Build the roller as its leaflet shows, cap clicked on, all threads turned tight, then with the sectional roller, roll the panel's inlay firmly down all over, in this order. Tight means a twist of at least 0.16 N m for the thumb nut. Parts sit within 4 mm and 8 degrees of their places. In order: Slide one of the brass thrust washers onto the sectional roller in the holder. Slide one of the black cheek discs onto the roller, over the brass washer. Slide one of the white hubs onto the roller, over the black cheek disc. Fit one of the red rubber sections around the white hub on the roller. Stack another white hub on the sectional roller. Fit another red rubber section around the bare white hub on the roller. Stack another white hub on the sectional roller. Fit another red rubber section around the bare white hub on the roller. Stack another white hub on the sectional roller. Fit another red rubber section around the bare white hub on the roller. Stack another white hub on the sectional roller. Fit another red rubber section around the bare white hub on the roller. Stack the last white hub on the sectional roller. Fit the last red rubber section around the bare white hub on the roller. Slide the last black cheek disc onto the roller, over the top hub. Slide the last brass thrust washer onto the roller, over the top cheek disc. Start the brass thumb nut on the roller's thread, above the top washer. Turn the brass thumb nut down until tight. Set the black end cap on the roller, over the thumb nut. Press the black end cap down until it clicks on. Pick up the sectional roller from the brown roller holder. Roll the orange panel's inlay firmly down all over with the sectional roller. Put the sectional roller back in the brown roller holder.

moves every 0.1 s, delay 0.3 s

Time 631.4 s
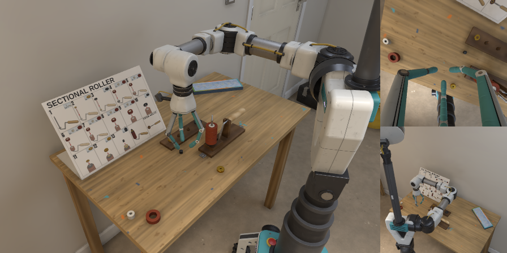C537 R497660439501600500574499567038t500474699i521513699m478513699e537594517

R463519452500505501500
R462518452500504501500
R463518452499504501500
R463519452499504501500
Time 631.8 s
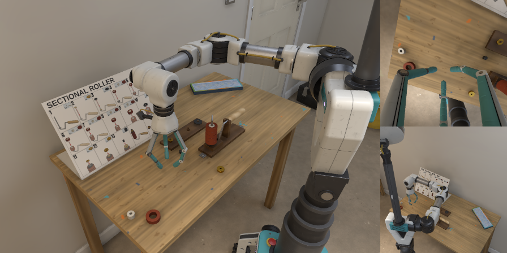C537 R484666423501600501578499562040t500473699i522513699m477513699e527597499

R464519454500504502500
R467518459
R473517465
R481514475
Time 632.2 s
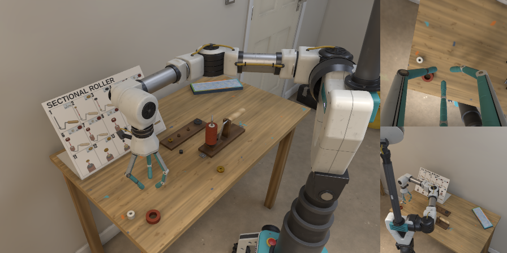C537 R472672409502600500581499559040t500473699i522513699m477513699e521600479

R487512483
R493508490
R497506495
R500503498
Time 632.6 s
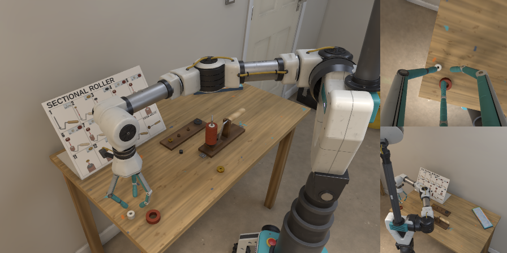C537 R460680394501600501582499557040t500473699i522513699m477513699e520603460

hold
hold
R501499499
hold
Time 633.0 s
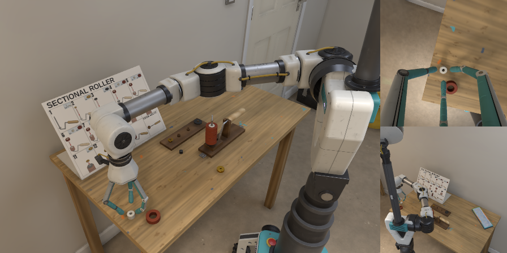C537 R458682391500600500582500557040t500473699i522513699m477513699e520604456

R501499499
hold
hold
hold
R501499500
R501499501
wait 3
R501503499
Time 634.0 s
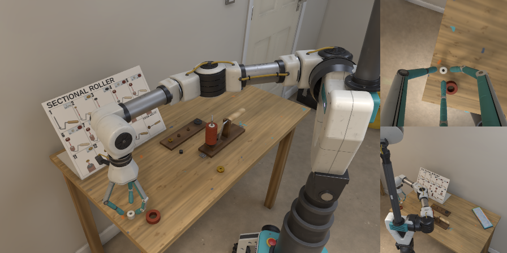C537 R458683391500600500582500557040t500473699i522513699m477513699e520604456

R500507499499500499500
R500512499
R500514499
R501514499
R502512500
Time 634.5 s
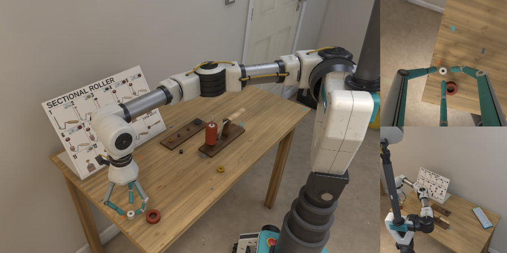C537 R458683392500600500582500557040t500473699i522513699m477513699e520605456

R501509500
R501505500
hold
hold
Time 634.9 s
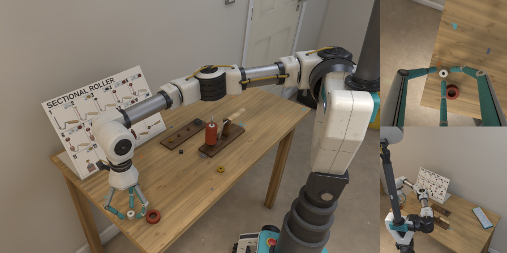C537 R458689391501600499582500557040t500473699i522513699m477513699e520608455

Rt500502500i498499500m502499500
Rt500508500i494496500m507496500
Rt500511500i491494500m510495500
Rt500511500i491494500m510495500
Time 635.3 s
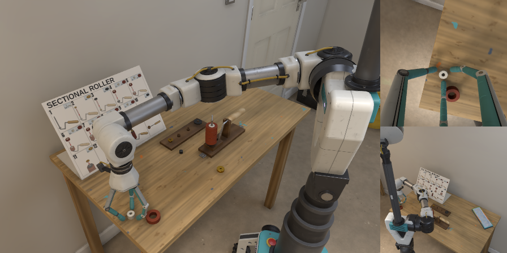C537 R458690391501600499582500557040t500473699i522513699m477513699e521608455

Rt500502499i497498499m503498499
Rt500509496i487493495m512492495
Rt500518492i476487489m523486489
Rt500524491i471484486m529484486
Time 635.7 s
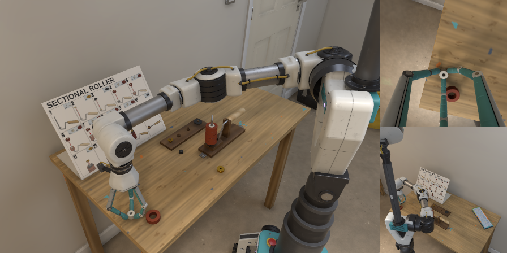C537 R458690391501600499582500557021t500484700i515508700m485509700e521608455

Rt500522492
Ri472483487
Rt500520493m529483486
hold
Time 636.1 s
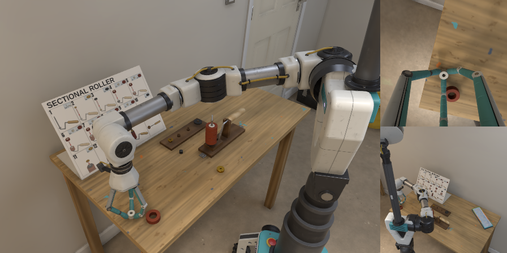C537 R458690391501600499582500557018t500486697i513508698m486508698e521608455

hold
R501493500
R502485500
R504474503
R508467508
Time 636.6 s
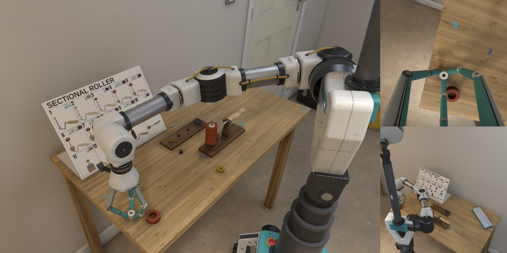C537 R458690391501600499582500557018t500486698i513508698m486508698e521608455

R518463520501499500500
R526463531501498500500
R534466540500497500500
R537469544500496500500
